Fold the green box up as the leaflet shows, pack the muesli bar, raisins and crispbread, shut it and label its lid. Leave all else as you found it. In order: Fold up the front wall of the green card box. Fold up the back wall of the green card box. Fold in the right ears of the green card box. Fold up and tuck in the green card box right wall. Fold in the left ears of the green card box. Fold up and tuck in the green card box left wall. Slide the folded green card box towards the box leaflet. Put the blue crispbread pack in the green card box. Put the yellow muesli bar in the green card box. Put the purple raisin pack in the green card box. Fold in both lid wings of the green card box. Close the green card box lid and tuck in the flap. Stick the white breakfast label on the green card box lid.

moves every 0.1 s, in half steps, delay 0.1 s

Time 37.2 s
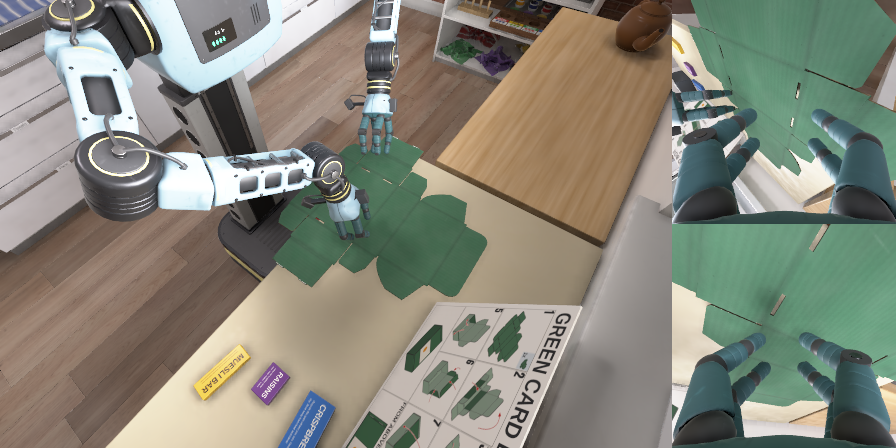C558 R510666350529596500504499600032t519474631i519523631m481523631r481477631e432582318 L519660404492570429536568563059t518538631i519463631m481463631r481537631e528586511

R522504547493464521500t500502500i500501500m500501500r500499500 L431494542476494537500t500502500i500498500m500498500r500502500
R518504539495468517500t500502500i500497500m500497500r500503500 L436494532478500530500t500504500i500495500m500495500r500505500e499474511
R512502528497476512500t500501501i500502501m500502501r500498501 L453496522483502521500t500503500e520466489
R508502519499484508500 L470498516489502511500i500497500m500497500r500503500e524468479
R505502516498488507500 L474500515490504510500e519476482
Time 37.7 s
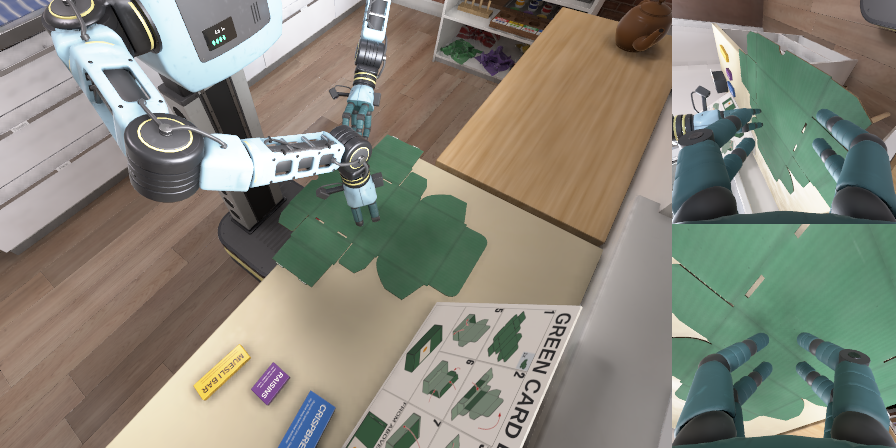C558 R514667358516599502482501598029t519477631i519522631m481522631r481478631e443582324 L507659411480555419519583552068t518542631i519458631m481458631r481542631e528580513

R505502516498488507500i500501500m500501500r500499500 L472500517492504509500e511486489
R506500518498486507500 L468500518490508510500e508492491
R511502527497480510500i500499500m500499500r500501500 L460500524484514512500e508496491
R516504536496472514500t500501500 L448502531477520513500e507506489
R518512542495468517500 L439512536473526514500e509520483
